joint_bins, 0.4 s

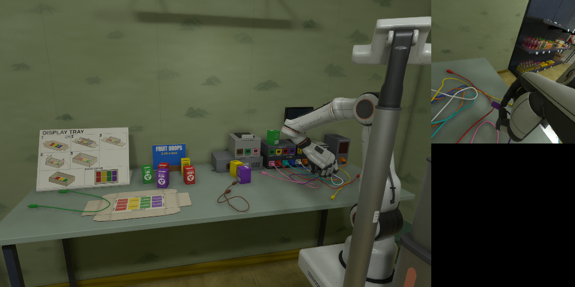R joints -10 4 112 -68 109 130, 478 -91 900, 24 -26 -93, -76 -65 -1, 0, tips 23 53 155, 26 78 158, 9 64 89, -14 62 79, -31 59 72. Torso joints 344. Base. Camera -563 670 1391, 94 -21 -27, -21 -98 1

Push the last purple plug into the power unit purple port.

127 112 137 121 92 103 0 128 128 128 128 128 128 128 128 128 128 128 128 128 128 128 128 128 128 128
